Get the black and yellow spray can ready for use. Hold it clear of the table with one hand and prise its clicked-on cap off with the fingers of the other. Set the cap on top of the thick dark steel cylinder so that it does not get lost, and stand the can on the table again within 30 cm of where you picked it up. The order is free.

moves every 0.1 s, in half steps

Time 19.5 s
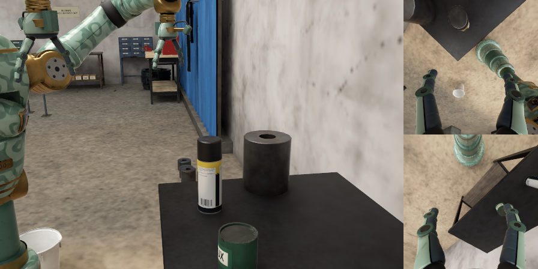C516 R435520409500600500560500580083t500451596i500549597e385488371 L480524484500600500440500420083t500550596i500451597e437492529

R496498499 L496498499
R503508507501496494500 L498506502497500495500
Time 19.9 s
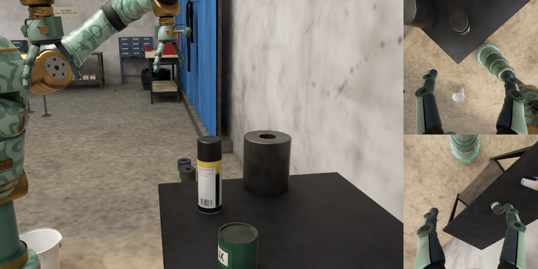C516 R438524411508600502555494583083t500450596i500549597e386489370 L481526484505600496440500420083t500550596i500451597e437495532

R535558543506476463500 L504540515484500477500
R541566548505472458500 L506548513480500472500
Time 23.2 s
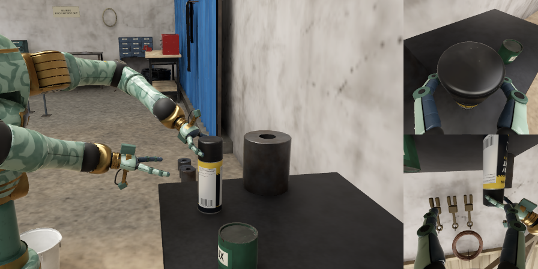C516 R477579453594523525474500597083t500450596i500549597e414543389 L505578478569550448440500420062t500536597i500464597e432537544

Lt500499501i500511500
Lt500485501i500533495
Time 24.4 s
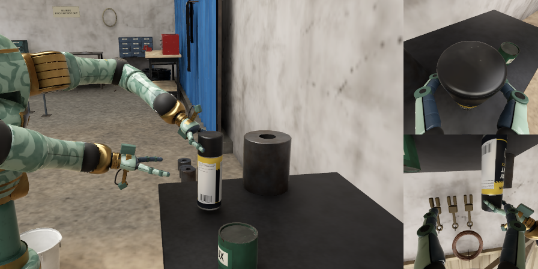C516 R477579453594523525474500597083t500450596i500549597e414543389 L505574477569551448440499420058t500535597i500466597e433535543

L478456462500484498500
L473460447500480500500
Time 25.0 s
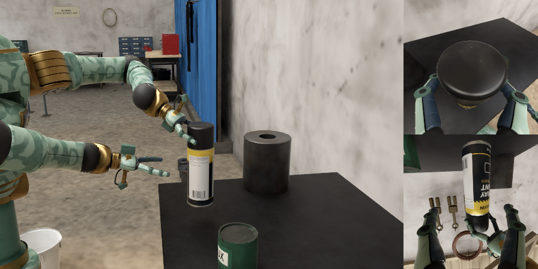C516 R477579453594523525474500597083t500450596i500549597e414543389 L498565461578551464458500409058t500535596i500466597e445532536

L482490473500490498500
L490494486
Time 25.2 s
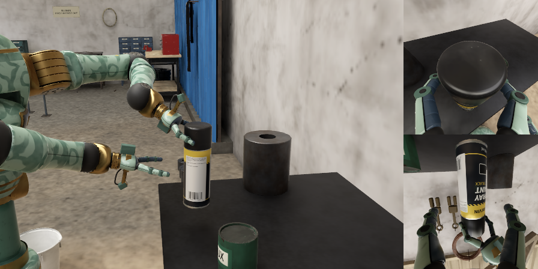C516 R477579453594523525474500597083t500450596i500549597e414543389 L497564458580550467462500408058t500535596i500466597e449530533

hold
hold
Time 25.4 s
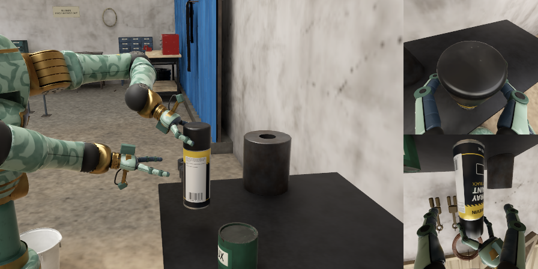C516 R477579453594523525474500597083t500450596i500549597e414543389 L497564458580550468463500407058t500535596i500466597e450530532

hold
hold
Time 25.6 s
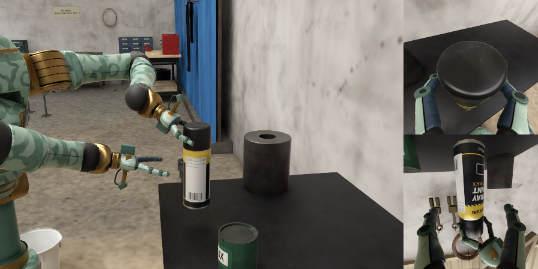C516 R477579453594523525474500597083t500450596i500549597e414543389 L497564458580550468463500407058t500535596i500466597e450530532

L494496499
L492494499
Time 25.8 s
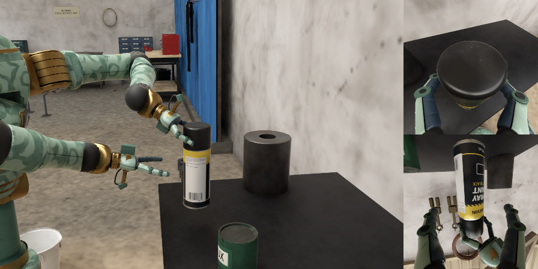C516 R477579453594523525474500597083t500450596i500549597e414543389 L497564458580550468463500407058t500535596i500466597e450530532

hold
hold
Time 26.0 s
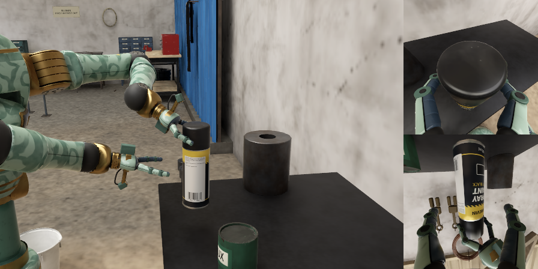C516 R477579453594523525474500597083t500450596i500549597e414543389 L496564458580550468462500407058t500535596i500466597e450530532

hold
hold
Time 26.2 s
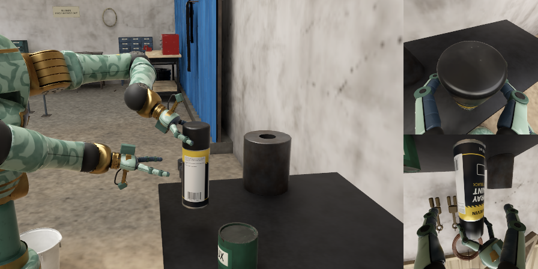C516 R477579453594523525474500597083t500450596i500549597e414543389 L496564458580550468462500407058t500535596i500466597e450530532

hold
hold
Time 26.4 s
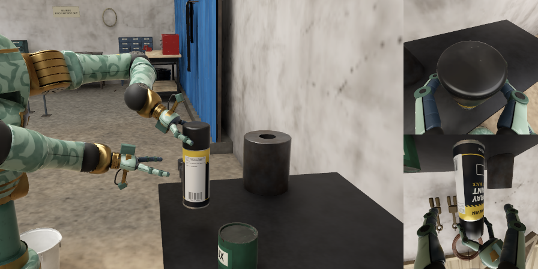C516 R477579453594523525474500597083t500450596i500549597e414543389 L496564458580550468462500407058t500535596i500466597e450530532

hold
hold
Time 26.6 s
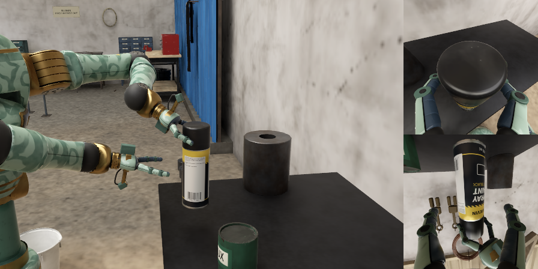C516 R477579453594523525474500597083t500450596i500549597e414543389 L496564458580550468462500407058t500535596i500466597e450530532

R519500505e509498520
R544504514e514500535
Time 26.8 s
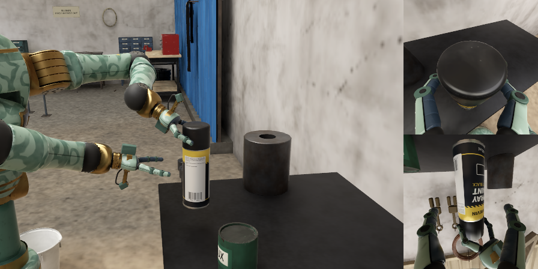C516 R478579453594523525474500597083t500450596i500549597e414543390 L496564458580550468462500407058t500535596i500466597e450530532

R566506519500502498500
R577504523t500504500i500494500e512526559
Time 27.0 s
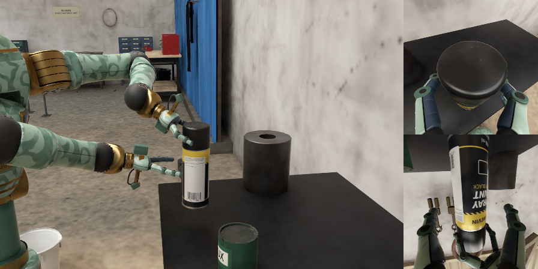C516 R486580456594522525475500597083t500450596i500549597e416544395 L496564458580550468462500407058t500535596i500466597e450530532

R570502520t500512500i500488500e507528556
R553500513t500512500i500489500e504522547
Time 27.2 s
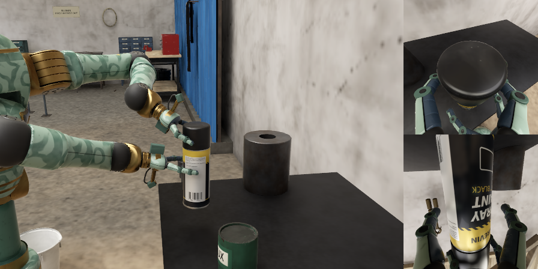C516 R494581458594522525475500597076t500456597i500543597e417547401 L497564458580550468463500407058t500535596i500466597e450530532

R537498508t500510499i500490499e501518539
R527496507t500507500i500489500e502512535
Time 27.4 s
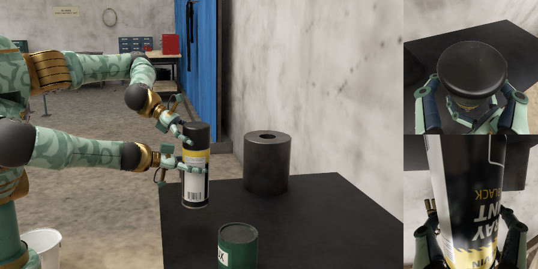C516 R499581459594522525475500597062t500463597i500536597e417549405 L496564458580550468463500407058t500535596i500466597e450530532

R514496502t500505500i500489500
Rt500496501i500488500
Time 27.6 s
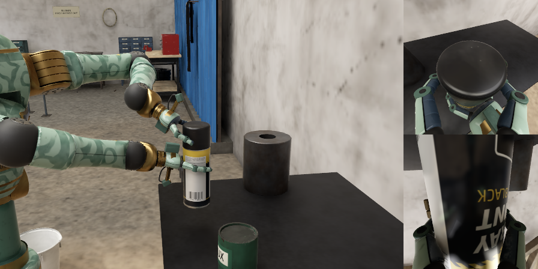C516 R501580460594522524475500597053t500466596i500530597e417550407 L496564458580550468463500407058t500535596i500466597e450530532

Rt500494500i500494500
Rt500512500i500483497
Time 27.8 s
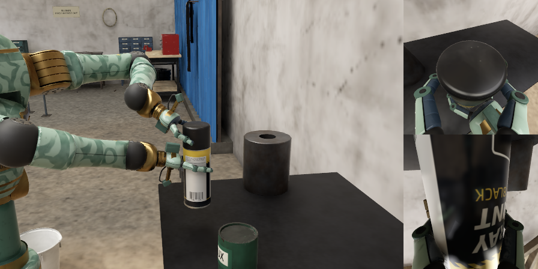C516 R501580460594522525475500597057t500460596i500527597e417550407 L496564458580550468463501407058t500535596i500466597e450530532

Rt500531496i500468488
Rt500539490i500458477
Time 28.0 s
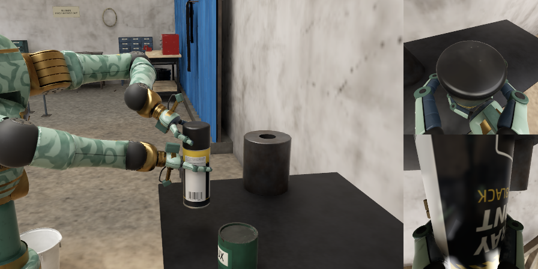C516 R501580460594522525475500597048t500468596i500526596e417550407 L496564458580550468462500407058t500535596i500466597e450530532

Rt500534491i500458476
Rt500530493
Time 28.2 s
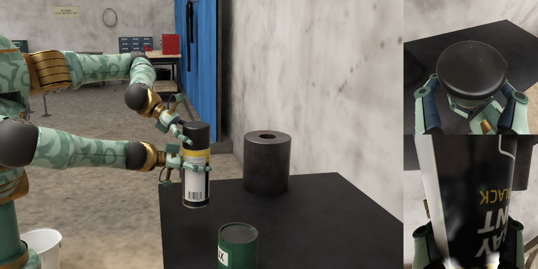C516 R501580460594522525475500597045t500469596i500526596e417550407 L496564458580550468462500407058t500535596i500466597e450530532

R496498501500500500500i500458477 L496492499
L496486499
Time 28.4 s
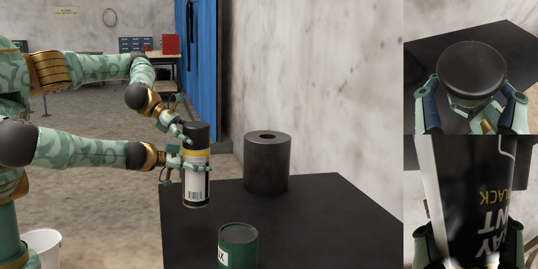C516 R501580460594522525475500597046t500468596i500526596e417550407 L496563458580550468463500407058t500535596i500466597e450530532

L496482497
L494476497
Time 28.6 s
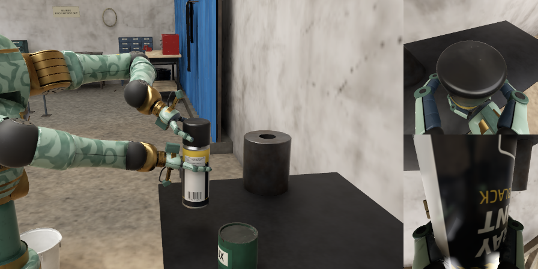C516 R501581460594522525474500597046t500468596i500526596e417550407 L496561458580550468462500407058t500535596i500466597e450530532

L494476499
L496470499
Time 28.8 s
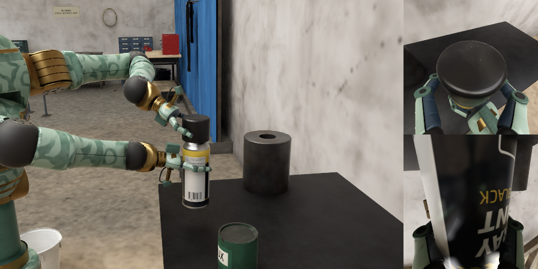C516 R501581460594522525475500597046t500468596i500526596e417550408 L496559458580550468462500407058t500535596i500466597e449529533

L496462499
L496458501
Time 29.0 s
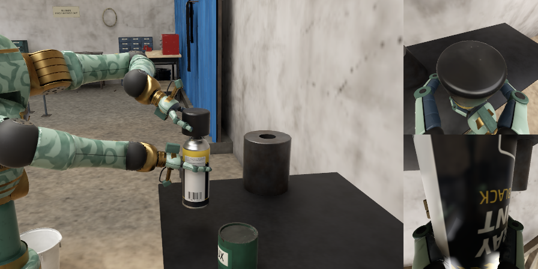C516 R501581460594522525475500597046t500468596i500526596e417550408 L496554457580550468462500407058t500535596i500466597e449529533

L496462501
L496472499
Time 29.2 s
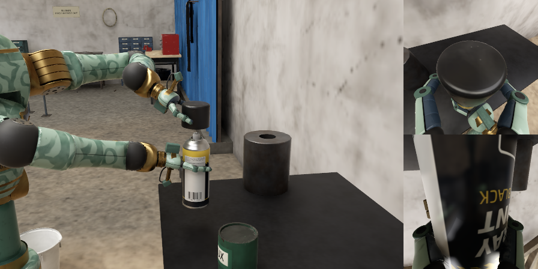C516 R501581460594522525475500597046t500468596i500526596e417550408 L496551458580550468462500407058t500535596i500466597e449529533

L496484499
hold
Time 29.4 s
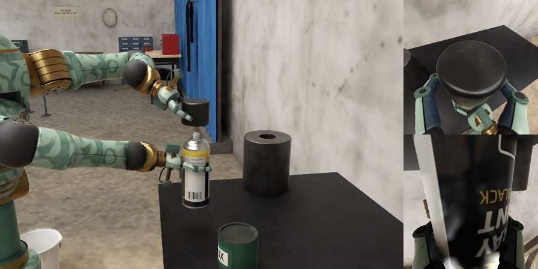C516 R501581460594522525475500597046t500468596i500526596e417550408 L496550458580550468462500407058t500535596i500466597e449529533

hold
hold
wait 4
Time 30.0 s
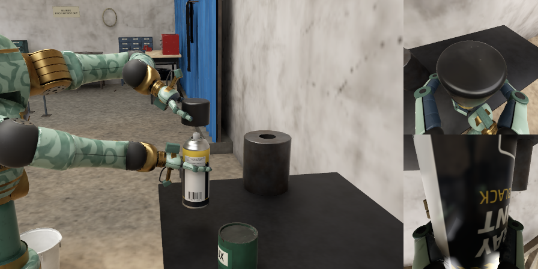C516 R501581460594522525475500597046t500468596i500526596e417550408 L496550458580550468462500407058t500535596i500466597e449529533

R494504489500496500500 L513502516500498500500
R494514479500492500500 L533504534500494500500
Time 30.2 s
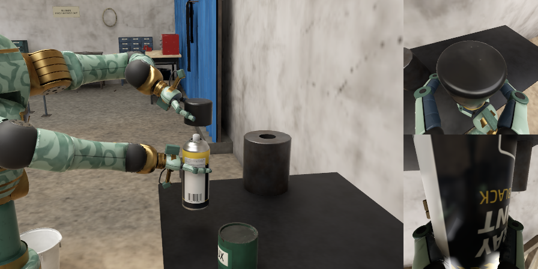C516 R501582458594522526473500596046t500468596i500526596e417550407 L499550460581550469464500407058t500535596i500466597e448529534

R493524472500488502500 L548508551500492500500
R493532470500484502500 L558510563500492500500
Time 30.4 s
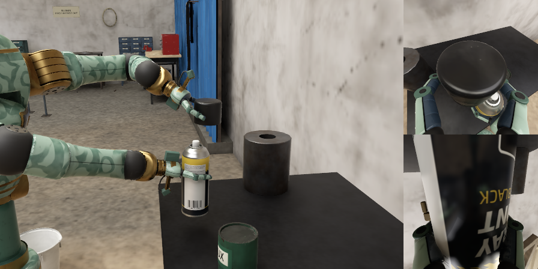C516 R501585456592522531468500595046t500469596i500526596e416552404 L505552466581550471467500406058t500535596i500466597e445531536

R492536474500484500500 L565512572500490500500
R494538479500488500500 L567512572500490500500
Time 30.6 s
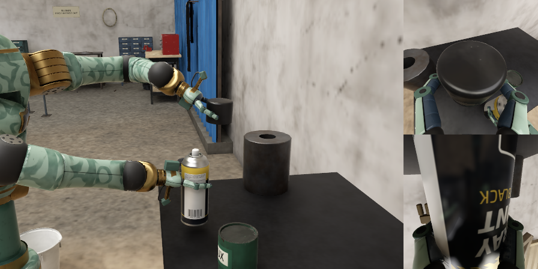C516 R500589453591522536463500593046t500468596i500526596e414556402 L512553474582551474470500405058t500535596i500466597e443532538

R494532487500492500500 L567512572500490500500
R495524493 L567512572500488498500
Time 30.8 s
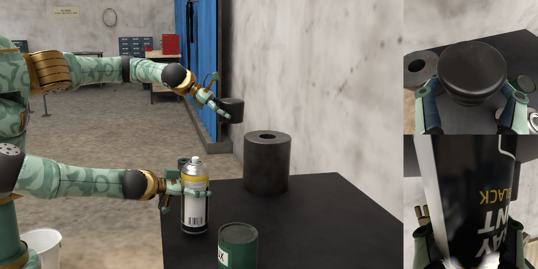C516 R500593452590522538461500592046t500469596i500526596e412560403 L520555482583551477474500403058t500535596i500466597e441533539

R494516497 L567512572500488498500
R496510499 L567512572500490500500
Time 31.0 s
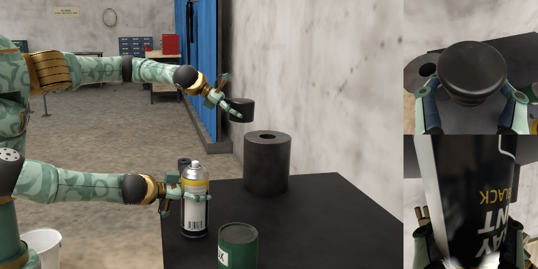C516 R500595452590522539460500592046t500468596i500526596e411562404 L527556491584550481478500402058t500535596i500466597e441532539

R496508499 L565512572500490500500
R496508499 L565512572500490500500
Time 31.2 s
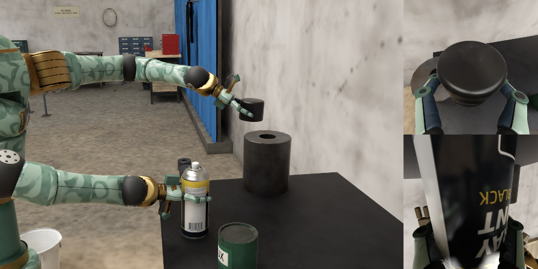C516 R500596452590522539461500592046t500469596i500526596e410563405 L535558499585550484482500402058t500535596i500466597e443532538

R494508499500500502500 L564524568500490500500
R496506497 L561538561500490500500
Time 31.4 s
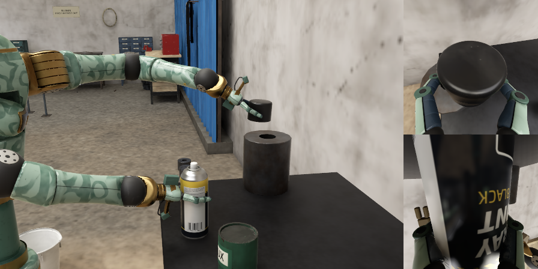C516 R500596452590522538460500592046t500469596i500526596e410563405 L541561506585550487485500401058t500535596i500466597e446530536

L547554547500492500500
L529562531
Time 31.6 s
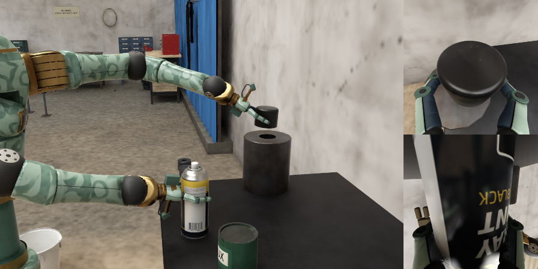C516 R500596452589523538460500592046t500469596i500526596e411563406 L546568511586551489487500401058t500535596i500466597e450530532

L511552516
L501538504
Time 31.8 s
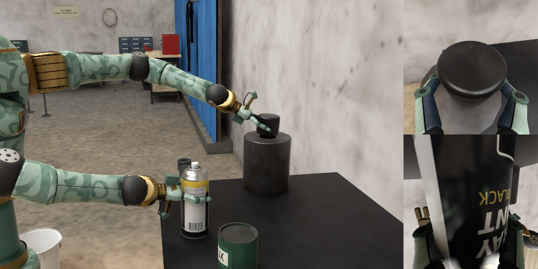C516 R500596452589523538460500592046t500469596i500526596e411563406 L547573512586551489488500401058t500535596i500466597e452530530

L498526500
L496520499
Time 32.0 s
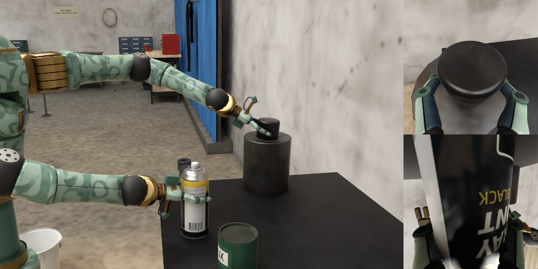C516 R500596452589523538461500592046t500469596i500526596e411563406 L547576512586551489488500401058t500535596i500466597e453530529

L496510499
hold
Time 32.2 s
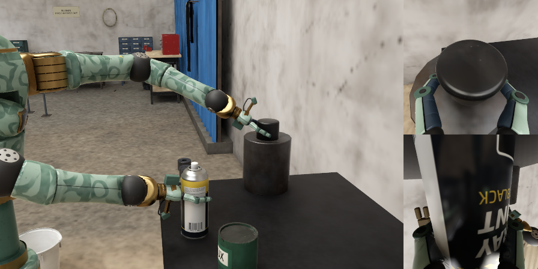C516 R500596452589523538460500592046t500469596i500526596e411563406 L547576512586550489488499401058t500535596i500466597e453531529

L498504500
hold
Rt500523496i500466486 L498506500t500472495i500542486
R496504497t500508500i500487498 L498504500t500490500i500516499
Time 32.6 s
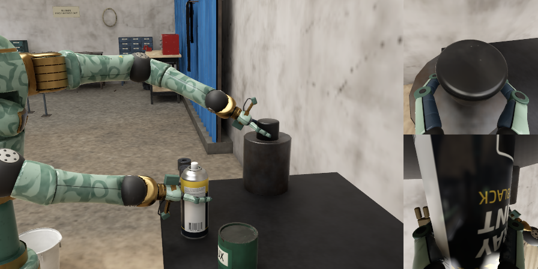C516 R500596452589523538461500592047t500468596i500526596e411563406 L547576512586550489488499401059t500535596i500465597e453531529

R496502497t500499500i500501500 L498502500t500501500i500499500
Rt500497500i500502500 Lt500503500i500497500
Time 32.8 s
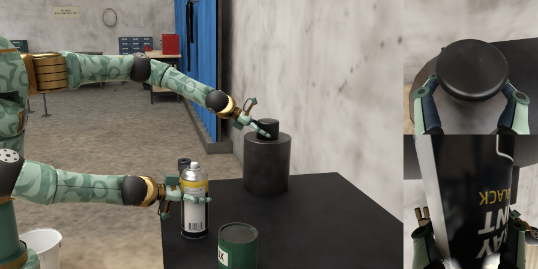C516 R500596452589523538461500592052t500466596i500529596e411563406 L547576512586550489488499401062t500537596i500464596e453531529

Rt500496500i500503500 L498500500t500505500i500496501
Rt500487500i500518500 Lt500514499i500486500
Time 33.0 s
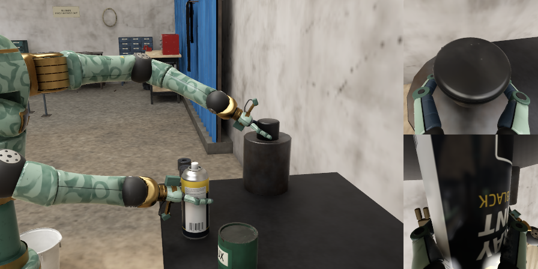C516 R500597452589523538461500592058t500463596i500532596e411563405 L548577512585551489488500401069t500540596i500461597e453531529

R492496497t500484500i500525499 L492492501t500511500i500488500
R475492492t500489500i500523496 L482482501t500507500
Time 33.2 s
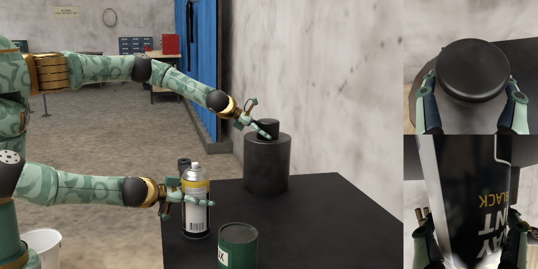C516 R500597451589523538461500592083t500451596i500551596e410563405 L547576512585551489488500401083t500549596i500451597e453531529

R456488484t500497500i500513496 L471470501500500498500i500499500
R433482474i500499500 L459456503
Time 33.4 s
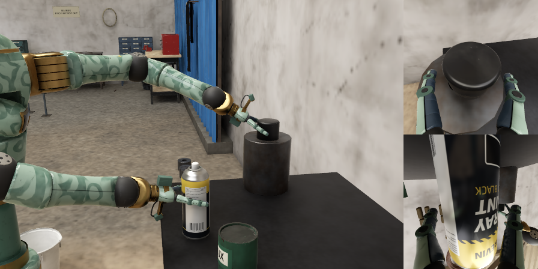C516 R494595449589523538461500592083t500450596i500557594e410562398 L544573513586550489488500401083t500550596i500450597e450531532

R416474467i500494503e480472413 L451444504
R413464465i500494502 L446440505
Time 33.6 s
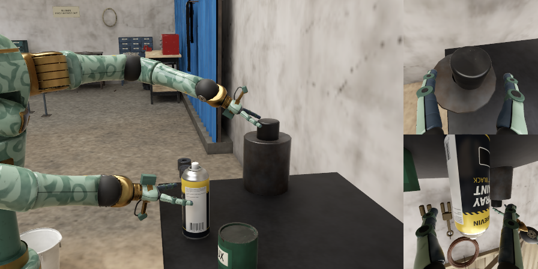C516 R485592445590523538461500592083t500450596i500551597e407559388 L539566513586550489488500401083t500550596i500450597e445531537

R418458468i500497500 L446442505
R435462477i500500499 L457452505
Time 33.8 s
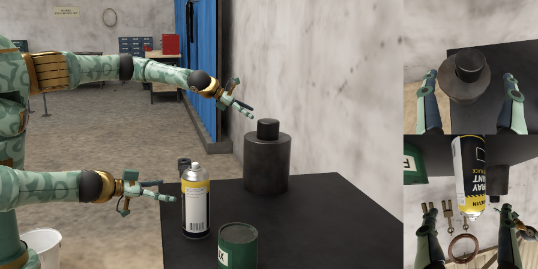C516 R477588442589523538461500592083t500450596i500547599e404555380 L534560514586550489488500401083t500550596i500450597e439531540

R456470486i500502498 L471466503
R477482494i500502498 L484482501
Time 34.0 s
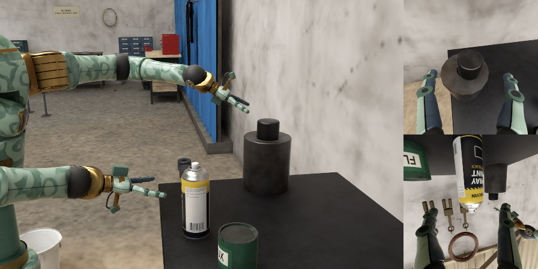C516 R474585440589523538461500592083t500450596i500546599e402553375 L531558514586550489488500401083t500550596i500450597e436532542

Ri500503498
Ri500503498
hold
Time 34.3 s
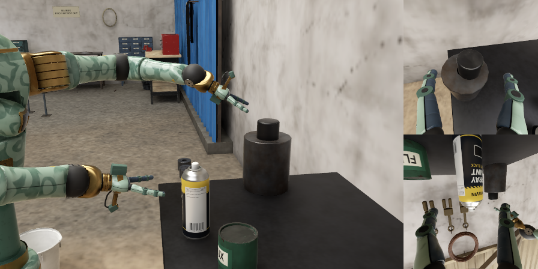C516 R473585440589523538461500592083t500450596i500546599e402553375 L531558514586550489488500401083t500550596i500450597e435532542

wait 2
R498500500
hold
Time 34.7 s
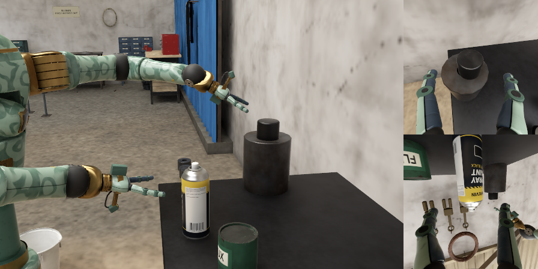C516 R474585440589523538461500592083t500450596i500546599e402553375 L531558514586550489488500401083t500550596i500450597e435532542

hold
hold
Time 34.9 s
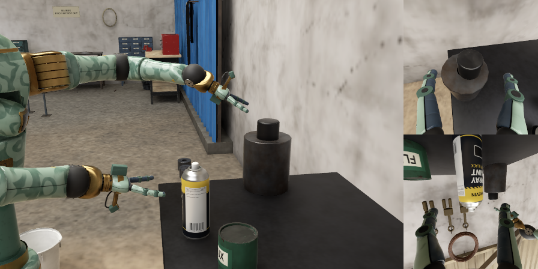C516 R474585440589523538461500592083t500450596i500546599e402553375 L531558514586550489488500401083t500550596i500450597e435532542

hold
hold
